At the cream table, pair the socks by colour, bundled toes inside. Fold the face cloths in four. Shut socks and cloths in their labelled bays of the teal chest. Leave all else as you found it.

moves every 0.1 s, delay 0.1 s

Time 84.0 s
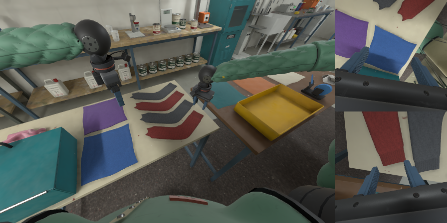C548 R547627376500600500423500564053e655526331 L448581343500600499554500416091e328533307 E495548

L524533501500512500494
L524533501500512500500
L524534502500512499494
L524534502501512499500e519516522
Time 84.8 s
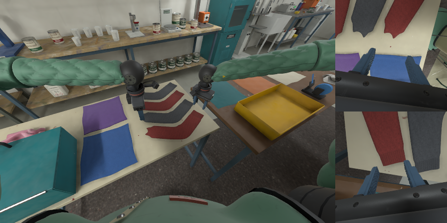C548 R547626376500600500423500564053e655526331 L468608345500600499520500402065e344546327 E495548

L523532502501512499495
L521530501501511500500
L518526500500509500500e518512514
L514520500500507500500
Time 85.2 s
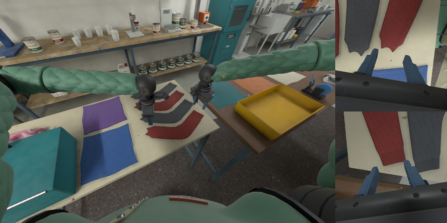C548 R547626376500600500423500564053e655526330 L478622346500600500503500400054e353554335 E495548

L509514501500505499500
L505508499
L501502499501501500497
L499500499501500500497
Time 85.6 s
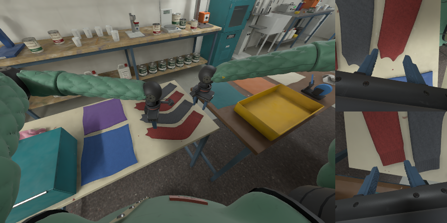C548 R547627376500600500423500564053e655526331 L482629346500600499495499400054e358558338 E495548

hold
hold
hold
R499505499 L499504499
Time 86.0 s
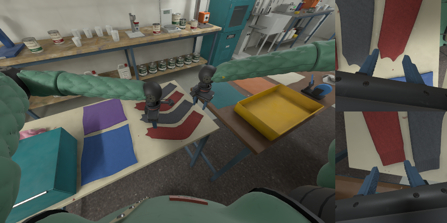C548 R547627376500600500423500564053e655526331 L482629346500600500495500400051e358558338 E495548

R498510499 L498510498
R498517498 L497516498
R498522498 L497521498
R498528498 L497525498
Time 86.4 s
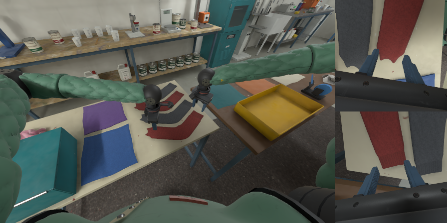C548 R546632375500600500423500564053e654528332 L482634346500600500495500400051e358561338 E495548

R497531498 L496528497
R497528498e492510510 L496526497
R498525497 L497523497
R498519497501500500500 L498517498
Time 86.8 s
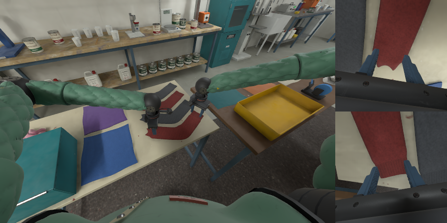C548 R545644375500600500423500564053e651534335 L480645345500600500495500400051e357567336 E495548

R499514498 L498513498
R499506499
R499502499 L499502499
hold
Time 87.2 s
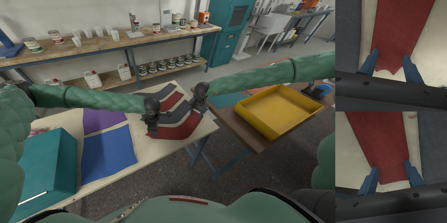C548 R545649375500600500423500564053e650537337 L480649345500600500495500400051e357570335 E495548

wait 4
L500501498
Le502497502
hold
hold
